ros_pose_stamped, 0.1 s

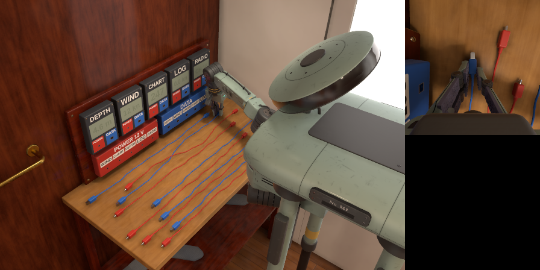R 760 -484 823, 3 -24 -97, -99 -13 0, 14. Base. Camera -122 740 1832, 50 -62 -61, -78 -62 0
pose: {position: {x: 0.7602, y: -0.4837, z: 0.8225}, orientation: {x: 0.745, y: -0.656, z: 0.092, w: 0.079}}
gripper: {position: 0.0139}
base: {forward: 0.0000, left: 0.0000, turn_left: 0.000}

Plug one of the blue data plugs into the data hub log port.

pose: {position: {x: 0.7560, y: -0.4884, z: 0.8423}, orientation: {x: 0.741, y: -0.660, z: 0.091, w: 0.084}}
gripper: {position: 0.0001}
base: {forward: -0.0001, left: -0.0002, turn_left: 0.000}
